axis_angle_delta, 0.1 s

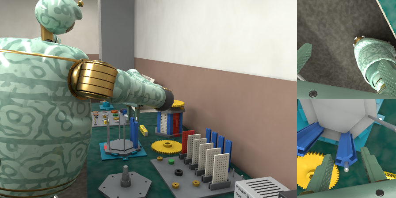R 520 -38 145, 0 0 -100, 20 98 0, 46. L 382 399 322, 0 1 -100, 0 -100 -1, 110. Base. Camera -400 -737 487, 82 54 -20, 55 -83 1

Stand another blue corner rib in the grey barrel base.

right position: 0.0 -0.1 1.7; rotation: -0.02 0.06 -1.00 0.5
left position: 0.0 0.0 0.0
